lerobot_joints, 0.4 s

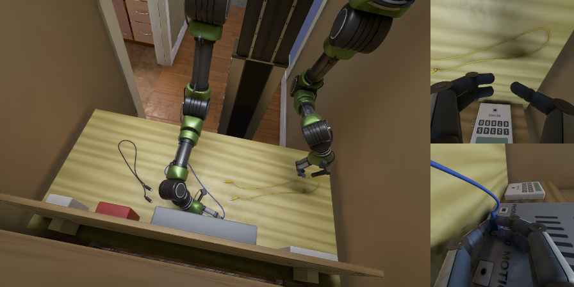R joints 2 11 76 36 -78 -81, 581 -45 73, 27 93 -24, 5 23 97, 6, tips 0 -25 149, 12 -2 138, -12 -2 137. L joints -4 -24 138 -42 -100 -94, 340 279 148, 24 0 -97, 0 100 0, 24, tips 0 21 130, 12 -20 131, -12 -20 131. Torso joints 693. Base. Camera 744 -123 955, -50 0 -87, -17 98 10
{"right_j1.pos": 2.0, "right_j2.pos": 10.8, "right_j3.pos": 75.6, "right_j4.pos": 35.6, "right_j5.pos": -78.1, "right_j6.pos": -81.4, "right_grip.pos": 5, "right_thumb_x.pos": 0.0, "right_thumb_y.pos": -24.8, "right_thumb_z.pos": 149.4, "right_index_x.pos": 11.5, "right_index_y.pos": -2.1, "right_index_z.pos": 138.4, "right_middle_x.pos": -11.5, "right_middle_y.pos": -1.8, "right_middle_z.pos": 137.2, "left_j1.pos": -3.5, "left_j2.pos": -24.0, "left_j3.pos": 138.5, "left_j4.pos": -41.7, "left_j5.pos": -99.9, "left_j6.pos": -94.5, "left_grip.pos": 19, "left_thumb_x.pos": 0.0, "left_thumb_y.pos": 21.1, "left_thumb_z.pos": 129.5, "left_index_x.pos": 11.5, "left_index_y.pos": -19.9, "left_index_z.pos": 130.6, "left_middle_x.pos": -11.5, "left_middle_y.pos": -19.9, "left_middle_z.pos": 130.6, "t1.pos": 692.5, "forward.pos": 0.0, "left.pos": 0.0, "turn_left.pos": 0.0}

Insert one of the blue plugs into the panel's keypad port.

{"right_j1.pos": 1.8, "right_j2.pos": 12.2, "right_j3.pos": 74.0, "right_j4.pos": 35.8, "right_j5.pos": -76.8, "right_j6.pos": -81.3, "right_grip.pos": 0, "right_thumb_x.pos": 0.0, "right_thumb_y.pos": -3.6, "right_thumb_z.pos": 142.9, "right_index_x.pos": 11.5, "right_index_y.pos": -10.6, "right_index_z.pos": 136.5, "right_middle_x.pos": -11.5, "right_middle_y.pos": -12.6, "right_middle_z.pos": 137.1, "left_j1.pos": -3.4, "left_j2.pos": -23.6, "left_j3.pos": 138.1, "left_j4.pos": -41.6, "left_j5.pos": -100.0, "left_j6.pos": -94.7, "left_grip.pos": 19, "left_thumb_x.pos": 0.0, "left_thumb_y.pos": 21.3, "left_thumb_z.pos": 129.6, "left_index_x.pos": 11.5, "left_index_y.pos": -20.2, "left_index_z.pos": 130.8, "left_middle_x.pos": -11.5, "left_middle_y.pos": -20.2, "left_middle_z.pos": 130.8, "t1.pos": 692.4, "forward.pos": 0.1, "left.pos": 0.0, "turn_left.pos": 0.0}
